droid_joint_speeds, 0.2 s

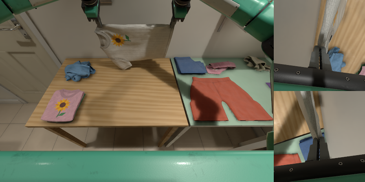R joints 100 30 -83 75 79 -86 -46, 776 -191 338, 40 1 -91, 91 0 40, 3. L joints 110 30 -101 74 -90 77 -45, 778 199 339, 40 1 -91, -91 -1 -40, 3. Torso joints 580. Base. Head 0 53. Camera 130 -1 603, 60 0 -80, 0 -100 0

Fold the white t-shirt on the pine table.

[-0.11, 0.27, -0.02, 0.61, -0.13, 0.07, 0.35, 1.00, 0.00, 0.26, -0.08, 0.63, -0.19, -0.13, 0.40, 1.00, 0.006, 0.000, 0.000, 0.00, 0.00, 0.00]
